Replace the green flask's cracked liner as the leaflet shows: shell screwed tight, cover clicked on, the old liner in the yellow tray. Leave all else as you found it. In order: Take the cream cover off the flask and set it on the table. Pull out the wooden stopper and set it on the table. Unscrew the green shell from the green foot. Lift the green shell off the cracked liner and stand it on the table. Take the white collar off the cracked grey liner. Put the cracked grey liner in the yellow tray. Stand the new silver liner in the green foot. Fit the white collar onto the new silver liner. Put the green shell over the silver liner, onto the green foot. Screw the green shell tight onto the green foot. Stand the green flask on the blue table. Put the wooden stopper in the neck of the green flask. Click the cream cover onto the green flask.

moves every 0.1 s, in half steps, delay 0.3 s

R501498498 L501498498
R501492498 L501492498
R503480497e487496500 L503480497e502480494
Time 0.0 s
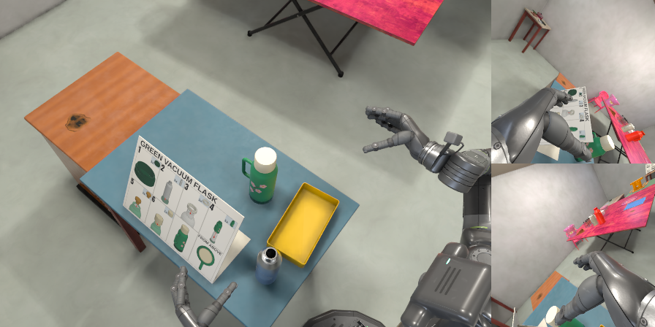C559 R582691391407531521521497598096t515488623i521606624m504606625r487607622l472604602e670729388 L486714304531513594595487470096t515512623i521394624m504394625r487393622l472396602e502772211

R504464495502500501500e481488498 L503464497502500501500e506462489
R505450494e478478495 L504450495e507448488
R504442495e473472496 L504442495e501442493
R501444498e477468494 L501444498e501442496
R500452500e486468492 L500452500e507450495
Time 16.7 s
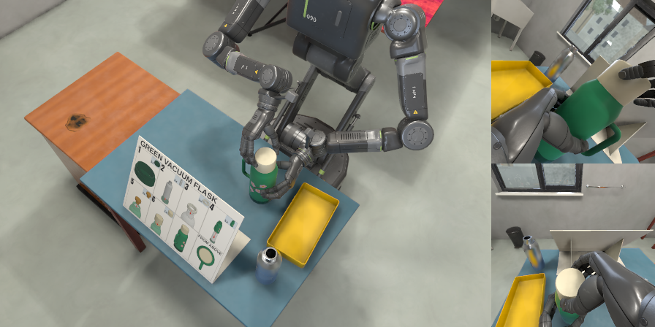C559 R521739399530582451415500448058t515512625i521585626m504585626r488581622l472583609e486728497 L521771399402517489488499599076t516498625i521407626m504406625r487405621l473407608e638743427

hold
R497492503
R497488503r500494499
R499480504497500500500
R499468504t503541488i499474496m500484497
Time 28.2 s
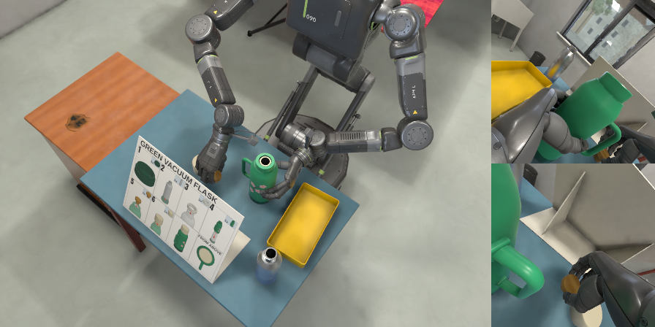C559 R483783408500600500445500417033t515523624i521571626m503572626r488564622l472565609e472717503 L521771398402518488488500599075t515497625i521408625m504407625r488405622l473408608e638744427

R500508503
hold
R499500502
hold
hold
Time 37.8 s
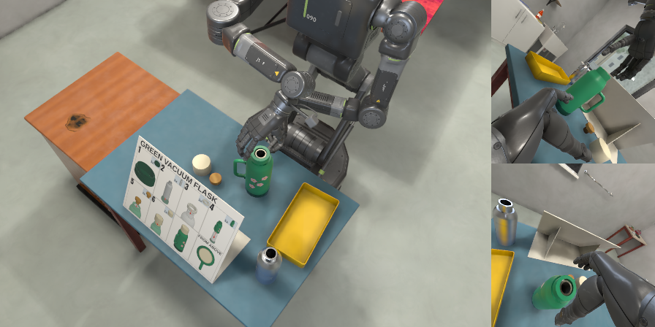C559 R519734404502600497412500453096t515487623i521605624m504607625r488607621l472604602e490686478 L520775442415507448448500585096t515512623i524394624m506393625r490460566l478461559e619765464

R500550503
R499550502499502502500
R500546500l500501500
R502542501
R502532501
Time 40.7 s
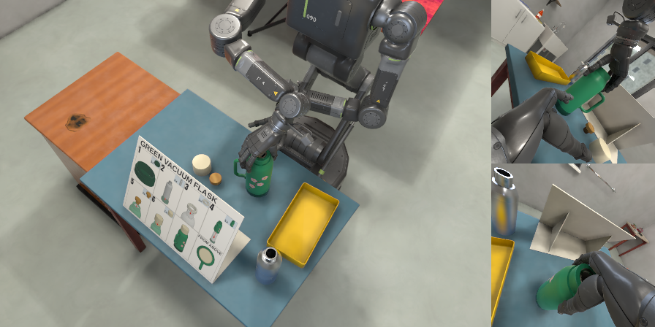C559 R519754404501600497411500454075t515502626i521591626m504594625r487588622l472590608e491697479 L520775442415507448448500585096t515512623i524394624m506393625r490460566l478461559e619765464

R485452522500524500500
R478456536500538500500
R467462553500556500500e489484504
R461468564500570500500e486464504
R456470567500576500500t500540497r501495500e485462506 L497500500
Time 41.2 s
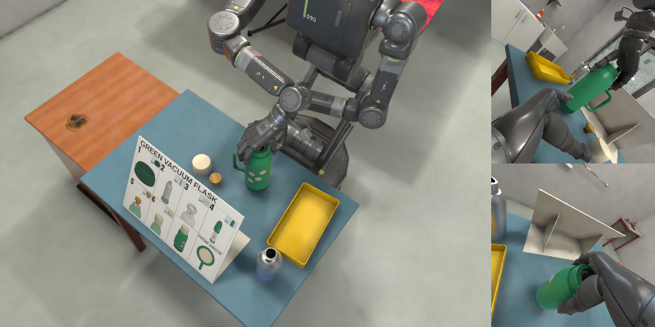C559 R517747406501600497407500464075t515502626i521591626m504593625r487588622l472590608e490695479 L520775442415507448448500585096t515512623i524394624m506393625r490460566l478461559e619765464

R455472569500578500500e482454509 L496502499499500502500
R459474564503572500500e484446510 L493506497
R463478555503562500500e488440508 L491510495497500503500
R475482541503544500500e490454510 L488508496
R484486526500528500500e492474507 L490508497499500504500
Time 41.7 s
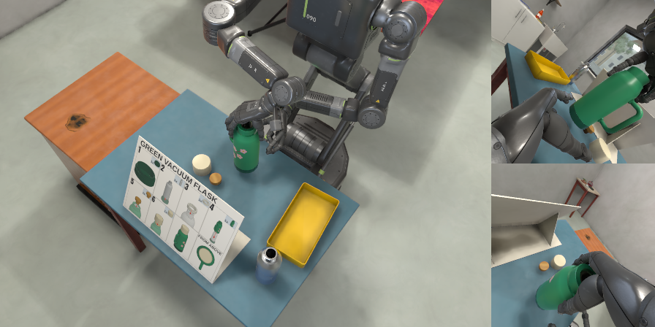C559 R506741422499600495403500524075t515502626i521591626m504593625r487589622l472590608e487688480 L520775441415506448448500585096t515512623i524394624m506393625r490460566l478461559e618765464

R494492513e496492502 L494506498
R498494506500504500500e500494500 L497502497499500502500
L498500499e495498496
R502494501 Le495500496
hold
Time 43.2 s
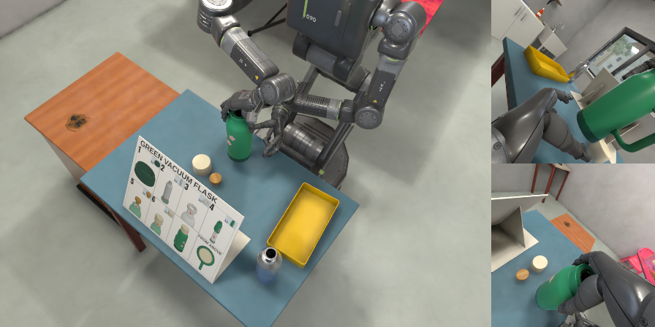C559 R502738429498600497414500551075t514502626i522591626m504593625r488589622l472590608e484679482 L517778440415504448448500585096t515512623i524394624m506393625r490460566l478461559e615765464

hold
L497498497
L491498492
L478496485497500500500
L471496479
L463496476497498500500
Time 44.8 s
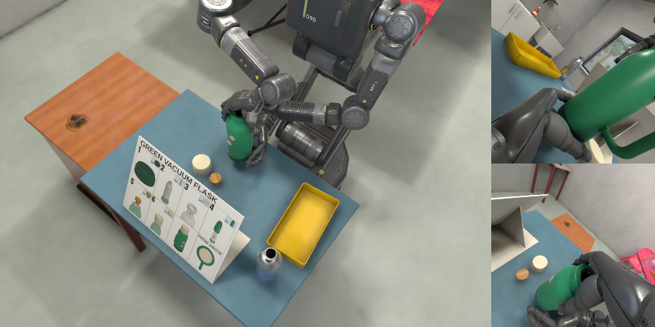C559 R502738429498600497414500551075t514502626i522591626m504593625r488589622l472590608e484679482 L503777429415502447447502585096t515512623i524394624m506393625r490460566l478461559e602762461

Lt500490502i500506502m500506500
L502500501t500484502i500511502m500511500
Rt501538497m501489500 Lt500485501i500512501m500512500
L500496500t500490500i500509500m500512500
Lt499505500i500495499m500512500
L502496501t500491501i500501501m500503500r500500499
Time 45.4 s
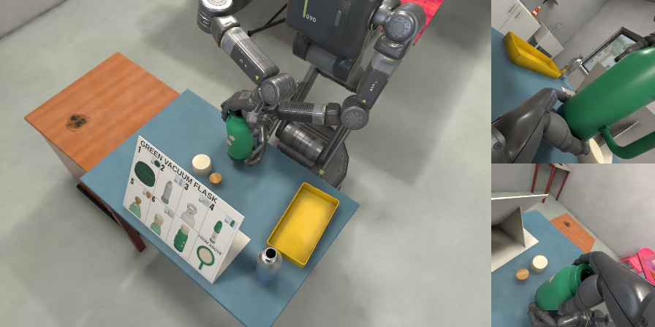C559 R502738429498600497414500551075t514502626i522591626m504593625r488588622l472590608e484679482 L502778429415502447447502585084t516501625i523403626m506402625r490460566l478461559e602762461

Lt501470499i500511501m500509499r500500497l501500498
Lt503451493i499522501m500515498
Lt503453491i499521500m500522497r500500497l501500497
Li499522500m500523496r500500497
Ll501500498
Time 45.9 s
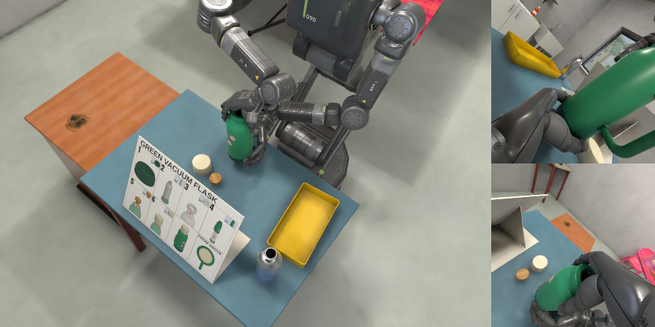C559 R502738429498600496414500550075t514502626i522591626m504593626r488588622l472590608e484679482 L502777429415502447447502585077t515497625i524406626m506406625r490460564l479461558e602762461

Lr500500497l501499498
R502496501502496501500e503488500 Lt504455491m499523497l500500498
R502496501502490501500e503482500 L502498501500502500500r500499497l500500498
R503494503502480501500 L502496501500506500500
R503494503500470503500i498474498r500496500 L502496501500508500500r500499498l500499498
R503496503500456503500r501500500 L502498501498512499500
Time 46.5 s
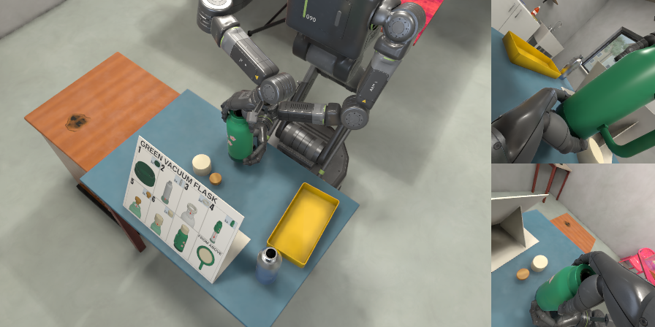C559 R502738429499600496413501550075t514502626i522591626m504593626r488588622l472590608e484678482 L502777429415502447447502585075t515497625i524406626m506407625r490460560l479460554e602762461

R504496501500444503500t493538497r501504500 L502498501498516499500
R504494501500430503500t488538497e473472527 L503496500500520500500r500499499l500499499
R504494501499418504500t485538497r501496500 L503496500500524500500e532496464
R506494502499408504500t484538495i503473497m502489499r500494500 L501496498500528500500
R508498506500398503500t488536492i502480497m501488499r500492500l500497501e447480560 L503498497501528498500t510457492i497520501r500499499
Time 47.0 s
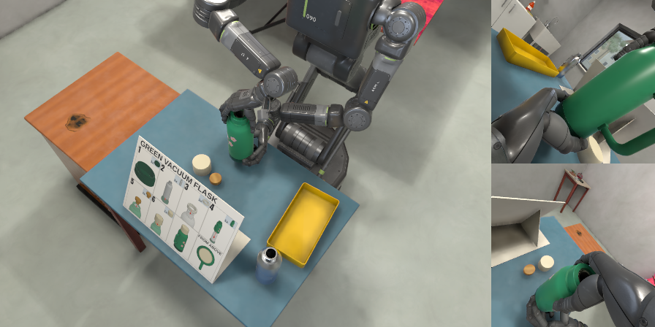C559 R502738429499600497403500524074t526503626i517591625m503591626r488588622l472590608e481675485 L502778429412502452452503588074t516495625i524406625m506407625r490459557l478459552e604762459

R507496508500394503500t491533489i501487497m501486498r501489499l500493501e444476570 L502494494503528500500t515457493
R505498509500394503500t501536484i500478494m500475496r501495500l501495501e439488579 L503496493504528501500t519456493
R504498511502394501500t499517492i500486497m499482497r500496500e442494584 L505496491504528501500t521455493
R504498511502394501500t499498501i500494500m499488499r500497500e447500585 L505494491506526502500t522455492i495519500
R503502513502396501500t497488505i500498501l500501500e457502579 L503496493507524501500t523454492
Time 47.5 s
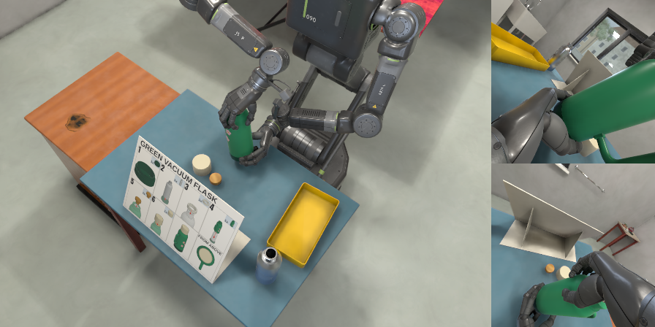C559 R503738428499600495415497447025t518532623i521565623m505581625r487588622l472588609e470669497 L502778430404503471471505596072t504495623i526409626m508407625r490458556l478458551e612760450

R503498513499402502500t497485506i500499502m500497501r500499500e468496569 L502490491506524502500t524454492
R501506511500414500500t496473507i500511502m500508502r500493501l499496501e480498548 L502490491506522502500t525454491m498523497
R500506510500426500500t496470506i500516501m500510501r500491500l500490500e488498531 L502490491506518502500t526454491i495519500
R499502504500444500500t497474502i500520501m500513500r500498500l500497499e495496516 L501490496506514502500t516454491m499520498
R499500504498470499500t499484500i500518500m500516499r500505499l500506499 L503492497t509454491m500518498
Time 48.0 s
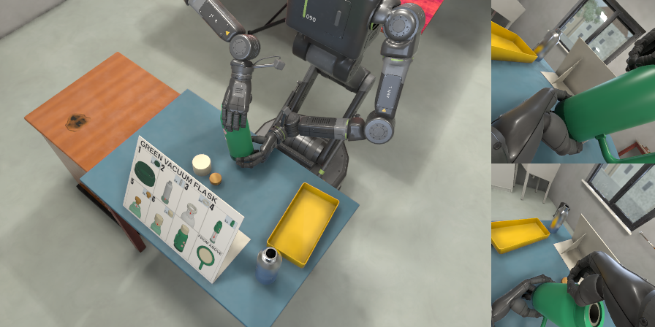C559 R504737430500600496489496401001t519544618i521557624m504563624r488583622l473586610e459667515 L502778430400505494494506600072t505495623i525409626m507407625r490458556l478458551e619756441

R502500504t499487500i500514500m500514500r500509499l501508500
R502500504501500498500t500494500m500507500r500506499l501504500 Lt506454491
Rt501499500r500503499l500502500 Lt504454491i500520500m502517498
Rl499502500
R502498501500500500500t500498500i500504500m500503500r500502500l500502500 L502498501500500500500t502454492
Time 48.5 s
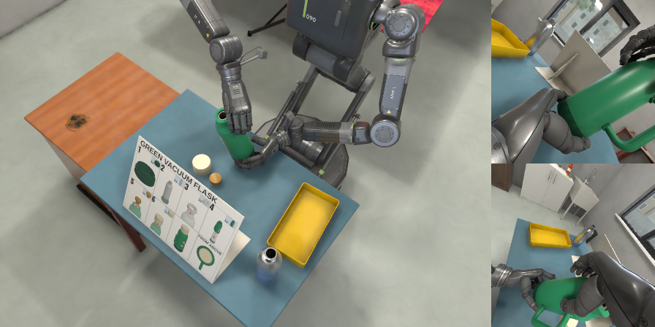C559 R504738431501600496530496405061t514508624i521583625m504585625r488587622l472586609e457667520 L502778430400504504504504600072t522496624i520408626m503410625r490458556l478458551e621754437

R501496498t500492500i500509500m500509500r500507500l500508497
R504494495t500487500i500513500m500514500r500512500l500512495 Lt501455492i501521501m501518498
R504492495t500484499i500515499m500516500r500513501
R502492494500502500500l500508496
R499492494501506498500i500505499r500504500l500505497 Lt503456492m501520497
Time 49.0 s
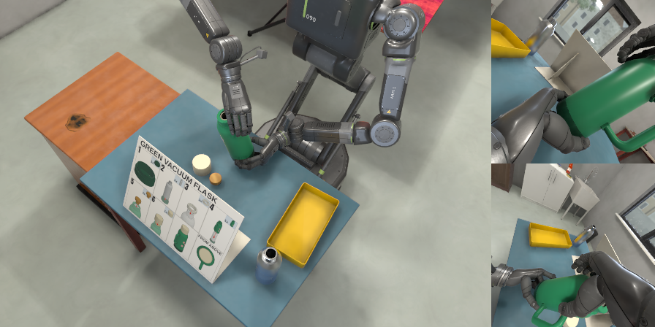C559 R504738431502600497530496405077t515501624i521593625m504593625r488595621l473593608e457667520 L502778429400505504504503600072t520495625i521407626m504409625r490458556l478458551e621754437

R498494493501510496500r500501500
R495494493502514494500
R492494494503518493500
R489494494505522491500 Lt503456492
R489496494506526489500
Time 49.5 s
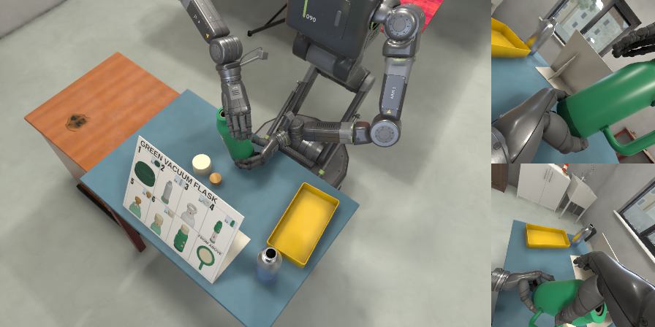C559 R504737429503600497525496403096t515488623i521606624m504606625r487607622l473602603e457667518 L502778430400504504504503600073t517495624i522407626m505408625r490458556l478458551e621754437

R488498496506528487500
R485498496506528487500
R483498496506528487500e501498498
R484500497507528488500
R486502502506528489500
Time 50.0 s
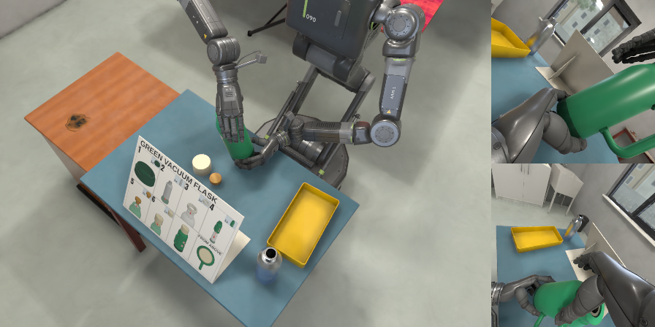C559 R501736427513599500504500400096t515488623i521606624m504606625r487607622l473602604e457667518 L502778430400504504504503600073t514495624i522407626m505408625r490458556l478458551e621754437

R486502504506528489500
R487502507506526489500
R488502506505524491500l499502499
R491504505503520493500
R493504505503516493500
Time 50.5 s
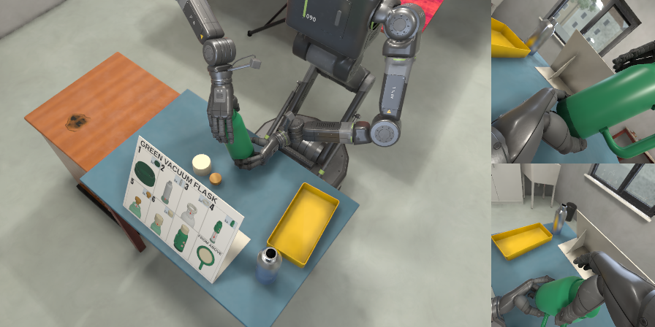C559 R497737427523597502479507402096t515488623i521606624m504606625r487607622l473602603e457667519 L502778430400504504504503600073t514495624i522407626m505408625r490458556l478458551e621753437

R498504506502510494500
R499502504503508497500
hold
hold
hold
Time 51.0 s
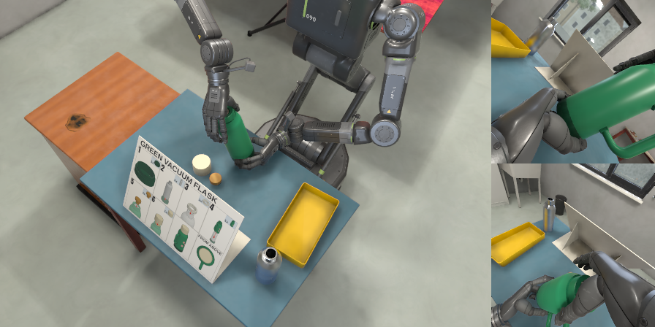C559 R495738428530595501466511407096t515488623i521606624m504606625r487607622l472604602e456668520 L502778430400505504504503600073t514495624i522407626m505408625r490458556l478458551e621754437

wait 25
R503500503497498500500t500509501i500492501m500496500r500496500l500497502 Lt507456492i499522500m502521497
R502502504496498499500t500515501i500487501m500490500r500490500l500493504
R499506507494496498500t500516501i500486501m500488500r500488500l501491504
R497506507493496497500t500501501i500488500m500488500r500488500l501491504
R498508506493494497500i500495500m500488500r500488500l500492503
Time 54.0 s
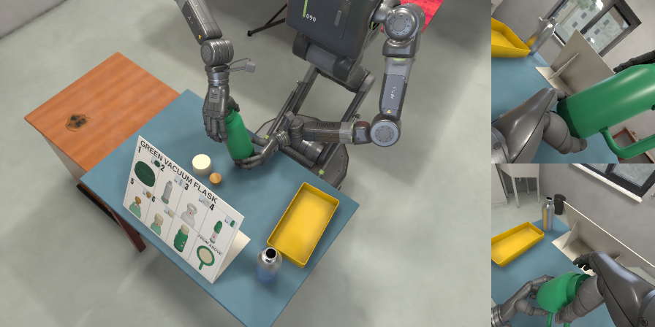C559 R495739428530595500466511407095t515492624i521600625m504604625r487604622l472602603e456668520 L502778430400505504504503600073t514495624i522407626m505408625r490458556l478458551e621753437

R499506504494496498500i500496500m500495500r500495500l500492502
R501504506496496499500i500497500m500499500r500495500
Rt499520502i500492500m500498500r500496500l500496500
Rt500538500i499484499m500493500
Rt502550495i499477497m500488499r500494500
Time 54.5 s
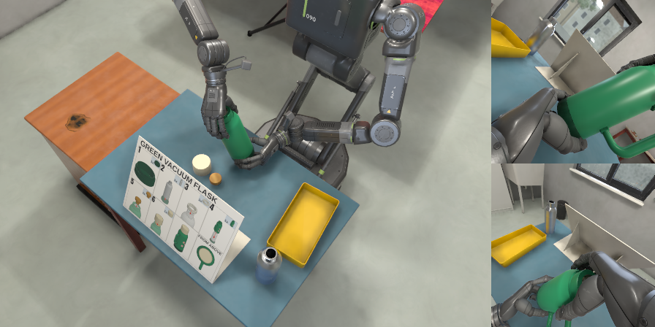C559 R494740429533594497469507405079t516494624i521587625m504588625r488588622l473588609e455671523 L502778430400505504504503600072t514495624i523407626m506408625r490458556l478458551e621754437

Rt501547495m500487498
Ri499476496m500485498r501493499l500499500
Rr501492499
Rt500545494
Ri499476497m501486498
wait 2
L502496501t503477499i499511501m500511499
Lt499500500i500501500m500501500
Lt500501500i500499500m500499500
Lt501501500i501499500m501498500
Lt502500500i501498500m501498500
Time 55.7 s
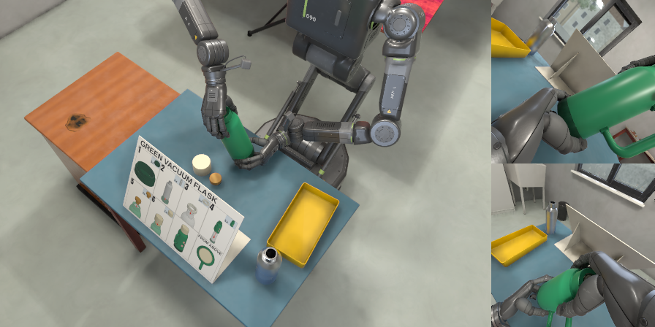C559 R494740430533594496470507405072t517500625i521585625m504589625r487586622l473584609e454672524 L502778430400505504504503600073t514495624i522407626m505408625r490458556l478458551e621753437

Lt502501500i500498500m500497500
Lt502510500i500494500m500492500r500500503l500501501
L504498501t502516498i501493499m500489500r500501504l501502505
L507498501t501512498i501493499r500503504l500501504
R503492500500502500500 L513498500t500505499m501496500r500501505l500501503
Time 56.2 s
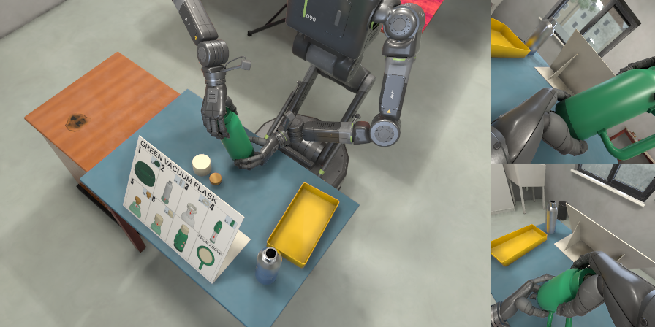C559 R494741430533594496470507405072t516500625i521585625m504589625r487586621l473584609e454672524 L502778430400504504504503600080t514499624i523403625m506405625r490458556l478458551e621753437

R503492500503506500500t499545494e504488495 L523500500l500500502
R504492498504514501500e506484489 L531498499t500499500r500500504
R507492498510526503500e510484478 L537498502500498500500l501500502
R508492496513540506500e516476467 L537496504500494500500r500500502
R508492496518552507500 L537500512502484501500l500500502
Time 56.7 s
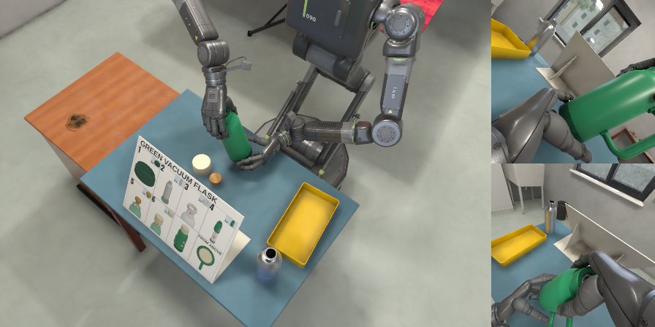C559 R494741429533594496468507405072t516500625i521585626m504589625r487586621l473584609e454671523 L504778430400504504504503600096t515513623i523394624m506394625r490459563l478460556e623753437

R508492496519562508500 L535500518502474501500
R511490496519570508500 L530498529502464501500l500500501
R511490496520576511500e553468422 L526498534503458503500
R510492498520580511500e561472418 L521498535503458503500
R510492498518582512500e564482421 L516498528502464501500
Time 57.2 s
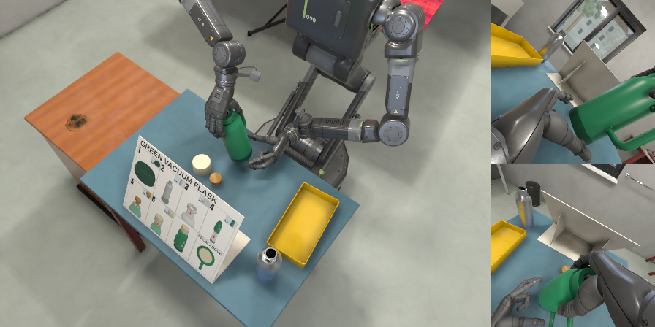C559 R495741428527596497436516425072t515500625i521585626m504589625r487587621l473584609e459666514 L513778431400504494494503600096t515512623i523394624m506394625r490459566l478460559e629755440

R510494500517582511500e561498428 L512500520502474501500
R512492502514580511500t501544495e562504432 L508498512502484501500
R510492503511576512500e555508444
R510494503508568512500e549508455 L502498504
R509494505505558509500
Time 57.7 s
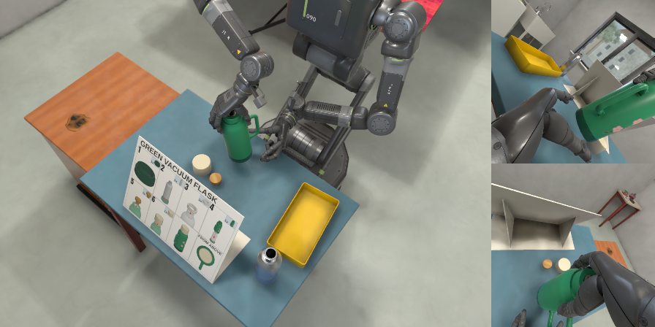C559 R497740427516599497402515486072t515500625i521585626m504589625r487587621l473584609e474662495 L518778437407504463463500593096t515512623i523394624m506394625r490459566l478460559e624762456

R509496505504550508500
R506494505502536507500
R503494503502524504500
R500494503
hold
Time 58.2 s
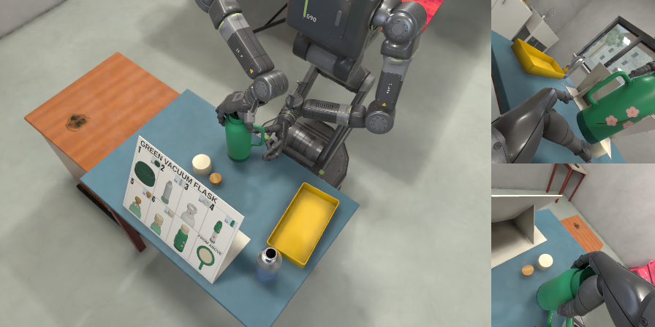C559 R499739428505600497409505542072t515500625i521585626m504589625r487587621l473584609e486665484 L519778437408504460460500592096t515512623i523394624m506394625r490459566l478460559e623763457

hold
hold
hold
R500492503
hold
R500492503
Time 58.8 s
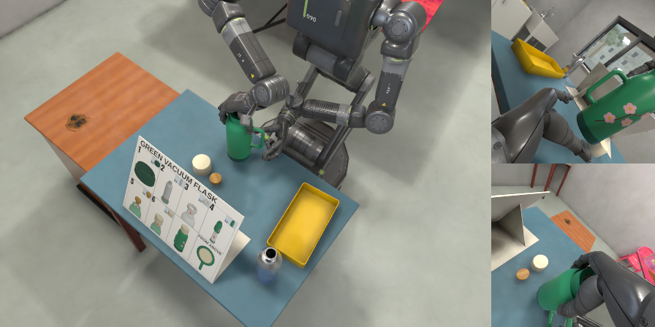C559 R499739428502600498414503551072t515500625i521585626m504589625r487587621l473584609e488666482 L519778437408504460460500592096t515512623i523394624m506394625r490459566l478460559e623763457

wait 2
L494498501
L485498496
L475498490497498500500
L466498485
L459496485497500500500e461498491
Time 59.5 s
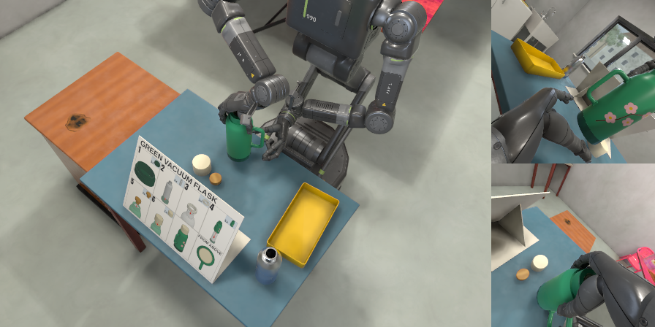C559 R499739428502600498414503551072t515500625i521585626m504589625r487587621l473584609e488665482 L518778437408504460460500592096t515512623i523394624m506394625r490459566l478460559e623763457

L459496485
L461498484
L463498486
L469498488
L475496490
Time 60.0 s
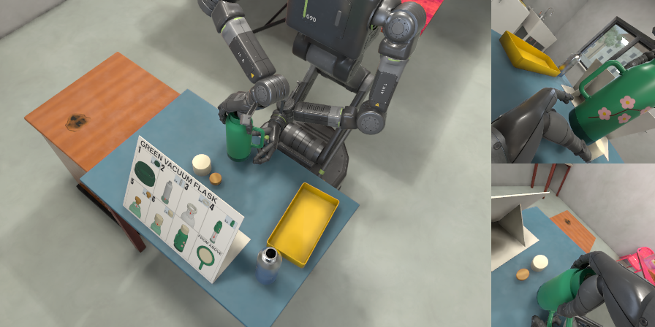C559 R499739428502600498414503551072t515500625i521585626m504589625r487587621l473584609e488666482 L510778433409503460460502592096t515512623i523394624m506394625r490459566l478460559e614763456

L484498495
L490498497
L494498501
Rt502544495r502492500
hold
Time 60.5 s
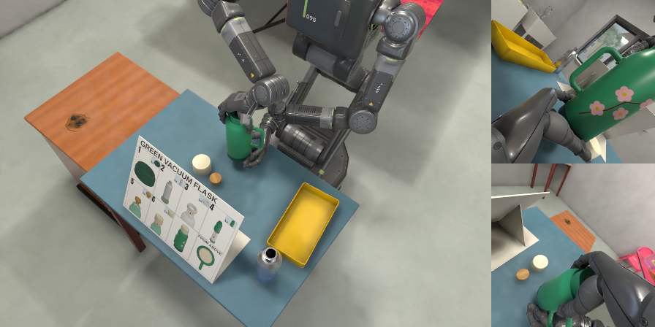C559 R499739428502600498414503551072t515500625i521585626m504589625r487587621l473584609e488665482 L502778430409503460460501592096t515512623i523394624m506394625r490459566l478460559e608762456

hold
hold
L502500501t500492502i500504501m500505500
Lt500486502i500510501m500510500
L502498501t500486501i500512500m500512500
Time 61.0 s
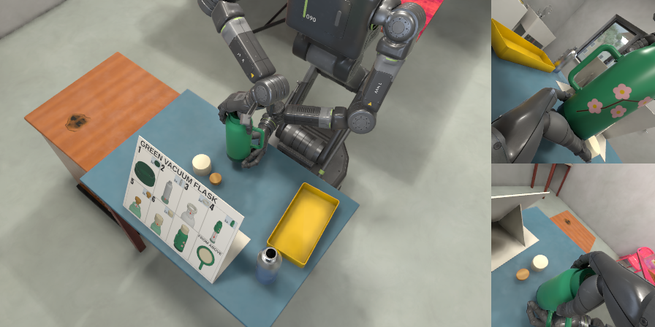C559 R499739428502600498414503551072t517500625i521585626m504589625r488586622l473584609e488665482 L501778430408503460460501592096t515512623i523394624m506394625r490459566l478460559e607762456

Lt500502500i500509500m500512500
Lt501493503i500503501m500504500
Lt501473506i500509503m500510501r500500498l501500498
Rt499544495 Lt501455501i499516502m500516499r500500497
Lt500457497i499522501m500521498l501500497
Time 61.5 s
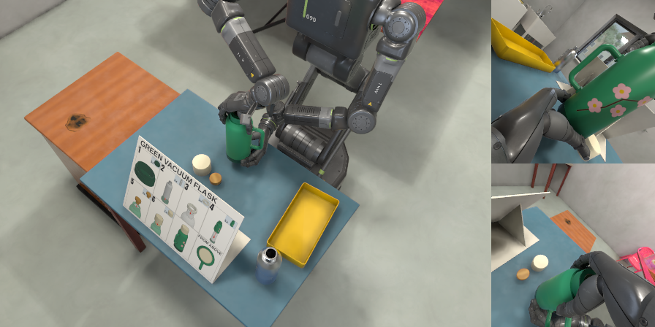C559 R499739428503600497414504551072t517500625i521585626m504589625r488586622l473584609e487665482 L502778430408503460460501592090t515509623i523404625m506404625r490459566l478460559e607762456

Lt501460496i499524500m499524497r500500497
Lr500500497l500500498
Ll500500498
Lm500521497r500500497l500500498
R502494501500496500500
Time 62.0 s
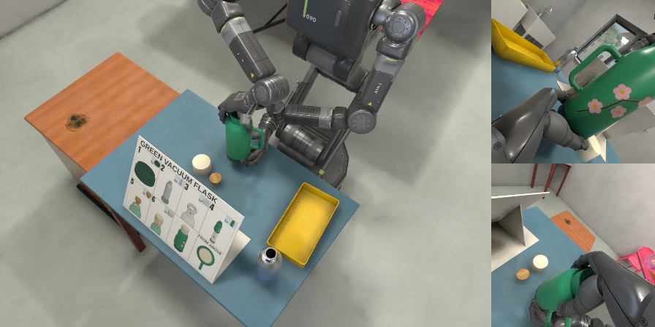C559 R499739428502600498414503551072t517500625i521585626m504589625r488586622l473584609e487665482 L502778430409503460460501592077t516498626i523406626m506406625r490460562l479460556e607762456

R502494501500492500500 L502496501498504499500t500459496i499521501r500499497l500499498
R503494500500482500500t498544494 L502496501498508499500
R503494500500474500500 L502498501500510500500
R504494498500470500500t494543494 L500498503499512502500m500521498r499499499l500499499
R504494498500470500500t489543494i500474496r502493499 L500498503500514500500
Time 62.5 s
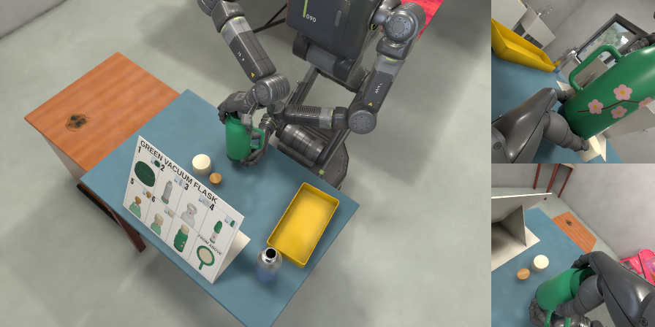C559 R499739428502600498413503548072t519500625i521585626m504589625r488586622l473584609e487665483 L502778429408503461461502592077t516498626i523406626m506406625r491459558l479460553e607762456

R504494498499474502500t485542494m502486498r502493499 L500498503498512499500
R504494501499480502500t482542494i501473496m503486498 L500498503498512499500t499460496i500522500r500499499
Rt480542494
R502494501498490499500t479543493
Lt497461496l500500499
